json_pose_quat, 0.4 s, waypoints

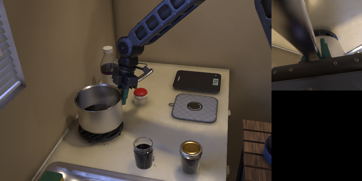R 801 -78 101, 17 20 -96, -76 65 0, 21. Camera 454 865 789, 24 -80 -54, -96 -26 -4
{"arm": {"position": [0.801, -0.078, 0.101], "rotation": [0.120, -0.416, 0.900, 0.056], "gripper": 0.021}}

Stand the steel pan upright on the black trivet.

{"arm": {"position": [0.806, -0.077, 0.093], "rotation": [0.132, -0.415, 0.898, 0.063], "gripper": 0.000}}
